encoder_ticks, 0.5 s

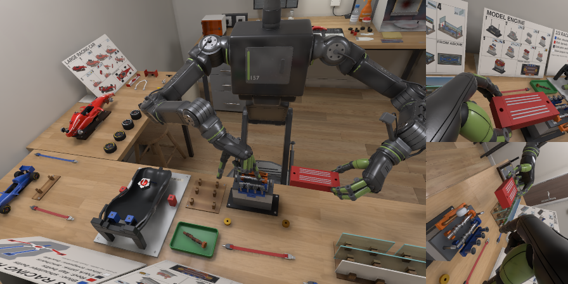R joints 65 35 -55 103 -100 70 135, 503 -51 190, 39 6 -92, -10 99 2, 71, tips 15 -12 123, 15 104 124, 6 43 74, -10 40 66, -21 39 59. L joints 17 61 -15 109 95 -48 32, 473 220 174, -4 -80 -59, -100 5 1, 50, tips 15 -14 124, 24 -79 125, 6 -79 125, -10 -43 56, -22 -42 51. Torso joints 412. Base. Camera 950 29 751, -70 -23 -68, -22 97 -10
2782,2443,1425,3219,913,2843,3582,71,15,-12,123,15,104,124,6,43,74,-10,40,66,-21,39,59,2245,2737,1877,3289,3127,1503,2414,50,15,-14,124,24,-79,125,6,-79,125,-10,-43,56,-22,-42,51,412,0,0,2048

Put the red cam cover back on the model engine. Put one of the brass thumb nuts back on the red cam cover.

2791,2325,1412,2773,1121,2983,3191,71,16,-12,122,15,106,124,6,43,74,-10,40,66,-21,39,59,2323,2683,1784,3362,2947,1494,2589,35,18,-50,114,22,-59,121,5,-61,121,-11,-42,56,-22,-42,51,412,0,0,2048
